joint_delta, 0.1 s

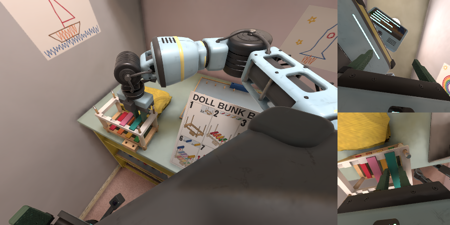R joints 113 28 -96 98 -90 84 126, 496 -106 139, 0 0 -100, -83 -55 0, 25. L joints 1 6 -28 126 164 -72 26, 225 92 306, 0 -20 98, 77 63 13, 110. Torso joints 441. Base. Head -30 50. Camera 161 -39 549, 56 -32 -76, -50 -87 0

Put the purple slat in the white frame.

R526504519505526528500499 B500500500
